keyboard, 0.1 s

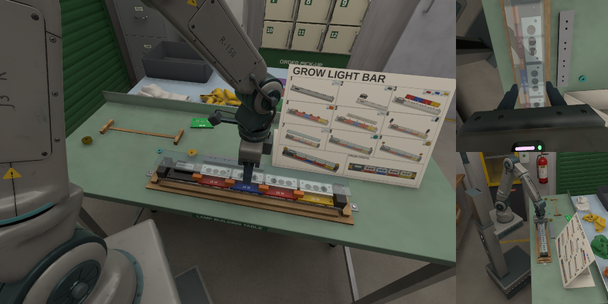R 59 423 361, 0 100 -1, 19 0 98, 57. Base. Camera 509, 1 71 71, 100 -1 0

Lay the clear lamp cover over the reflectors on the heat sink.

> f2 x11
